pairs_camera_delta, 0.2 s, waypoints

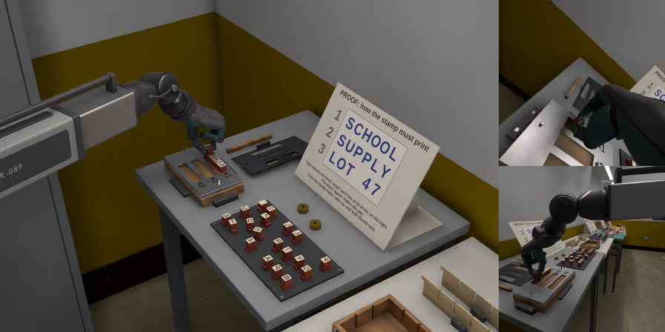R -98 -44 1671, 4 83 56, 85 -32 41, 0, tips 15 36 121, 16 62 122, 7 33 70, -8 29 65, -17 31 57. Base. Camera 963, -4 -83 -56

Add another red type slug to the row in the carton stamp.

position x=+2 y=+4 z=+1 rotation rx=+3.3 ry=+4.0 rz=-2.2 thumb thumb_x=+2 thumb_y=+15 thumb_z=-6 index index_x=+2 index_y=-14 index_z=-4 middle middle_x=+0 middle_y=+0 middle_z=+1 ring ring_x=+0 ring_y=-1 ring_z=+0 little little_x=+1 little_y=+0 little_z=+1 | base forward=+0 left=+0 turn_left=+0.0
